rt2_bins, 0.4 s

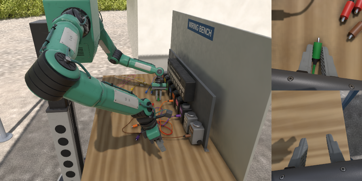R 428 -454 174, 43 0 -90, 0 -100 0, 36. L 543 253 17, -8 -41 -91, -99 16 1, 16. Base. Camera 280 -1105 755, 6 90 -44, 100 -7 -2

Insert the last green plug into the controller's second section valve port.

0 128 128 128 128 128 128 171 128 128 139 128 128 128 255 128 128 128
